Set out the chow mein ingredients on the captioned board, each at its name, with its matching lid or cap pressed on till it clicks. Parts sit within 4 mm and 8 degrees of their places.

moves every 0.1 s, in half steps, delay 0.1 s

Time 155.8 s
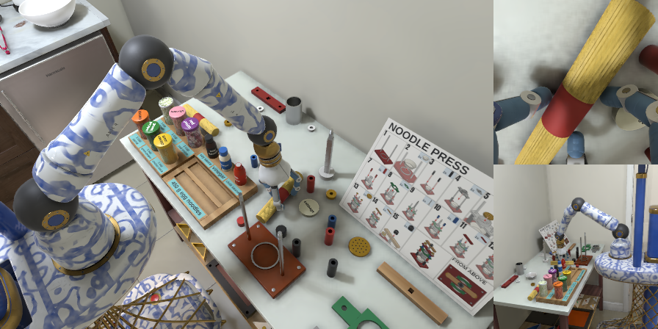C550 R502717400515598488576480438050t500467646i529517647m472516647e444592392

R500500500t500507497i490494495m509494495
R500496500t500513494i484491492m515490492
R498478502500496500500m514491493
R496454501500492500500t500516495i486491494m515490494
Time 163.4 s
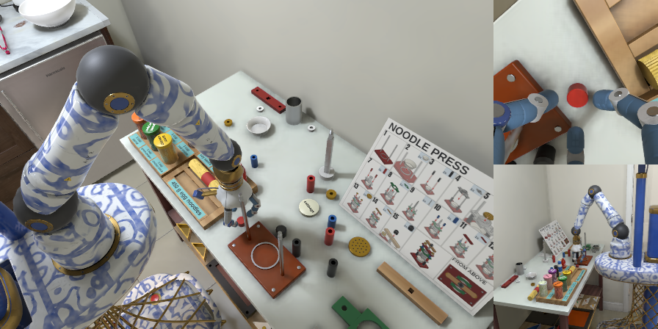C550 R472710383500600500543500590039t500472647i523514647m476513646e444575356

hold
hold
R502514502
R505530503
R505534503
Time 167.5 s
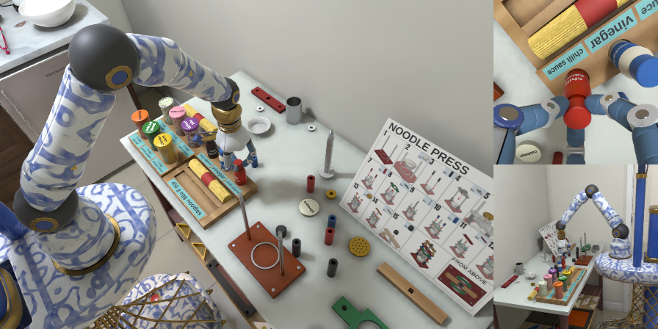C550 R472693414500600500543500590018t500485646i515509646m485509646e439572367

R500520500
R500522500
R500522498
hold
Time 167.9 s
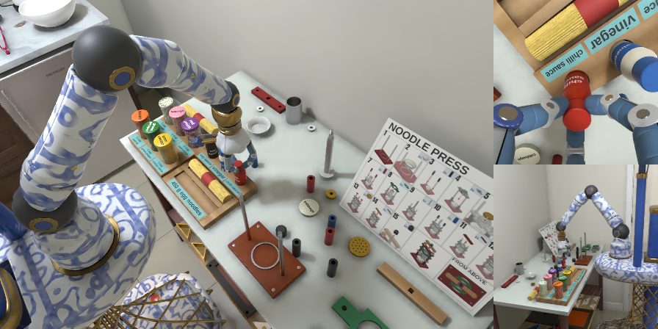C550 R472695415500600500543499590018t500484645i515509645m485508645e440573368

hold
R500510500t500518490i477487486m523487486
R500502500t500506497i492495496m508495496
R500500500t500499500i500500501m501500500
Rt500499500i501500500m499500500
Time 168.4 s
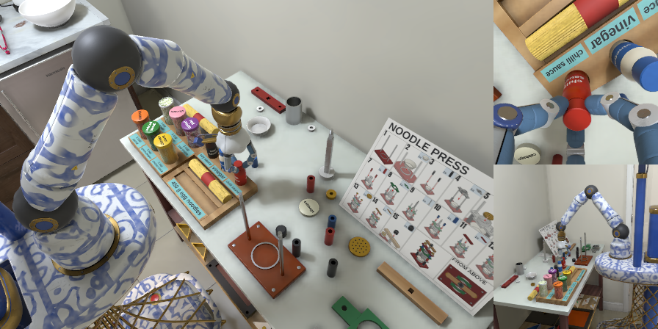C550 R472695414500600500543500590019t500484645i516509645m484509645e440573368

R500498498t500499500i501501500m499501500
R500492498t500498500i501501500m499501500
R500478498t500494500i504503500m496503500
R505462497t500492500i507504500m494504500
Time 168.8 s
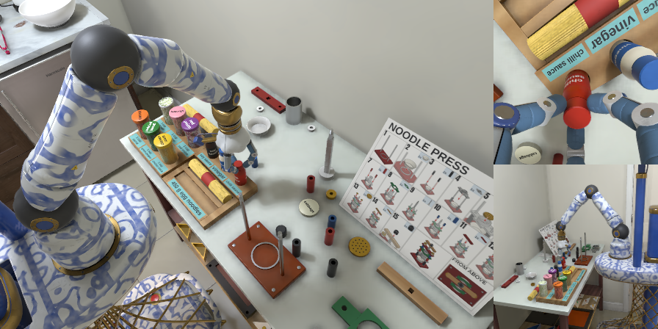C550 R472693414500600500543500590025t500481646i518511646m482510646e439573368

R518452492i505503500m495503500
R533452487t500496501i503501501
R550474476m499500501
R566500469
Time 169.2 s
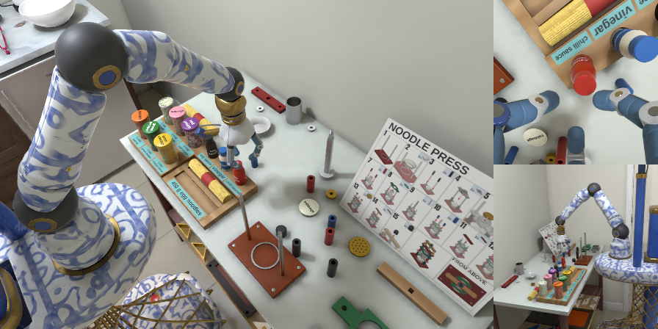C550 R477684412500600500543500590038t500473646i524514646m477514646e437570364

R577524463
R582540462t500497500i502501500m498501500
R580550459t500492500i507504500m493504500
R580554459t500487500i512507500m488507500
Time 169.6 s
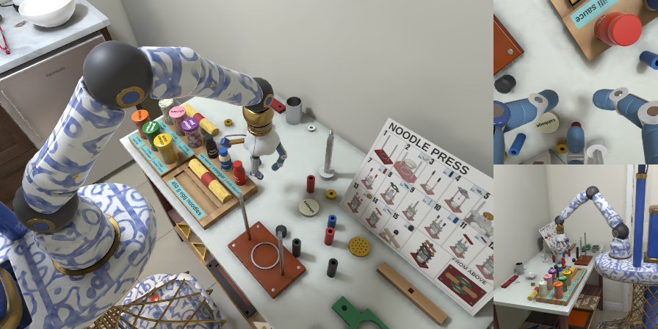C550 R494690405499600500543500590040t500471647i525514647m476514647e445576361

R577556463t500487500i511507500m488507500
R577556463i508505500
R575556465498500498500e548566486
R570554468e544568487
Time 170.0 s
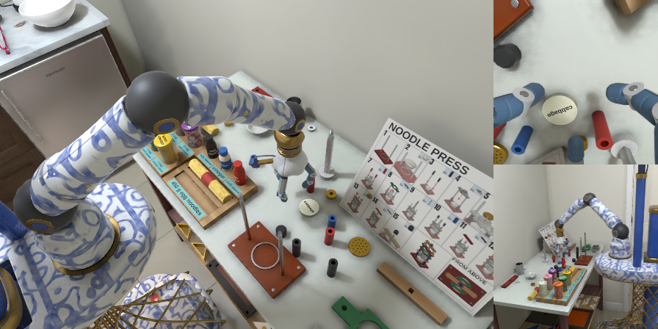C550 R510701397499600500543500590068t500458647i536521647m464521647e456588359

R554548475e532556492
R534536485
R516518493
hold
